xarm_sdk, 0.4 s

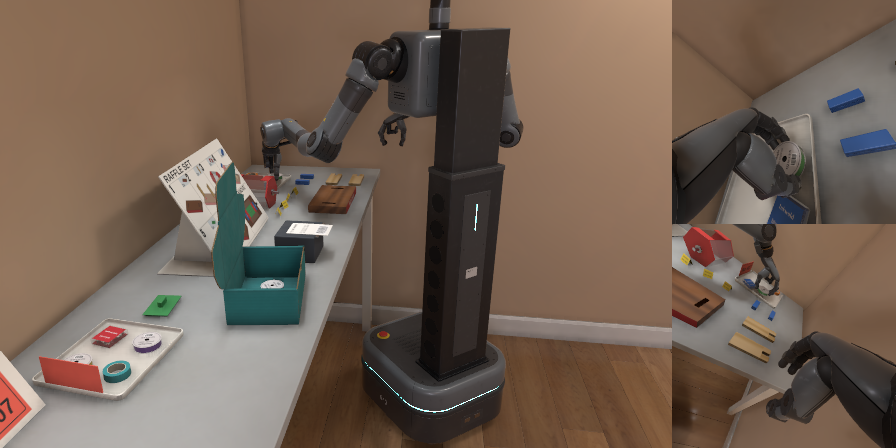R 390 -77 151, 0 1 -100, 76 64 0, 50, tips 17 14 124, 27 80 125, 6 80 124, -13 40 67. L 582 343 38, 0 1 -100, -96 29 0, 49, tips 17 -14 123, 27 -80 125, 6 -80 124, -13 -40 60. Base. Camera -1315 1121 622, 82 -45 -36, -49 -87 -2
right.set_servo_cartesian([390.0, -77.5, 151.5, 179.9, -0.4, 130.1])
right.set_gripper_position(445)
right.move_thumb(16.7, 13.5, 123.6)
right.move_index(26.6, 80.2, 125.0)
right.move_middle(5.6, 80.5, 124.4)
right.move_ring(-13.1, 40.3, 66.8)
left.set_servo_cartesian([582.3, 343.4, 38.2, -179.9, 0.5, -106.8])
left.set_gripper_position(436)
left.move_thumb(16.7, -14.1, 123.4)
left.move_index(26.5, -79.6, 124.6)
left.move_middle(5.6, -80.0, 124.4)
left.move_ring(-13.3, -40.2, 59.6)
base.move(0.0, 0.0, 0.0)

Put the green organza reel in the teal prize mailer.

right.set_servo_cartesian([389.7, -77.6, 151.7, 179.8, -0.4, 130.1])
right.set_gripper_position(446)
right.move_thumb(16.8, 13.3, 123.6)
right.move_index(26.9, 80.5, 125.0)
right.move_ring(-13.1, 39.6, 66.9)
left.set_servo_cartesian([547.7, 365.9, 119.8, -179.9, 0.4, -106.8])
left.set_gripper_position(303)
left.move_thumb(17.8, -27.3, 121.6)
left.move_index(25.6, -72.5, 123.8)
left.move_middle(5.6, -73.8, 123.4)
left.move_ring(-13.3, -41.2, 56.8)
